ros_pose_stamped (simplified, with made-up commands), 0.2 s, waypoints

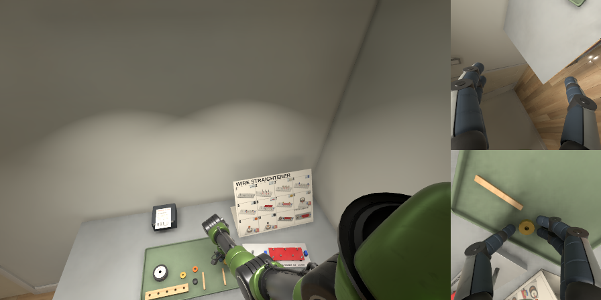R 472 -268 823, 0 0 -100, 94 34 0, 34, tips 0 -26 146, 12 25 146, -12 25 147. L 402 277 1104, 73 12 -67, -66 -12 -74, 126, tips 0 75 145, 12 -74 147, -12 -74 147. Base. Camera 107 -44 1838, 66 -39 -63, -51 -86 0
right_pose: {position: {x: 0.4722, y: -0.2677, z: 0.8226}, orientation: {x: 0.574, y: 0.819, z: -0.001, w: 0.000}}
right_gripper: {position: 0.0340}
right_thumb: {thumb_x: 0.0000, thumb_y: -0.0259, thumb_z: 0.1455}
right_index: {index_x: 0.0115, index_y: 0.0250, index_z: 0.1463}
right_middle: {middle_x: -0.0115, middle_y: 0.0253, middle_z: 0.1468}
left_pose: {position: {x: 0.4016, y: 0.2773, z: 1.1036}, orientation: {x: -0.700, y: 0.589, z: -0.262, w: 0.309}}
left_gripper: {position: 0.1261}
left_thumb: {thumb_x: 0.0000, thumb_y: 0.0752, thumb_z: 0.1454}
left_index: {index_x: 0.0115, index_y: -0.0741, index_z: 0.1465}
left_middle: {middle_x: -0.0115, middle_y: -0.0741, middle_z: 0.1465}
base: {forward: 0.0000, left: 0.0000, turn_left: 0.000}

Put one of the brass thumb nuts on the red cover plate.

right_pose: {position: {x: 0.4718, y: -0.2676, z: 0.8213}, orientation: {x: 0.574, y: 0.819, z: 0.000, w: 0.000}}
right_gripper: {position: 0.0335}
right_thumb: {thumb_x: 0.0000, thumb_y: -0.0251, thumb_z: 0.1449}
right_index: {index_x: 0.0115, index_y: 0.0241, index_z: 0.1460}
right_middle: {middle_x: -0.0115, middle_y: 0.0248, middle_z: 0.1466}
left_pose: {position: {x: 0.4013, y: 0.2773, z: 1.1037}, orientation: {x: -0.700, y: 0.588, z: -0.262, w: 0.309}}
base: {forward: 0.0000, left: -0.0002, turn_left: 0.000}
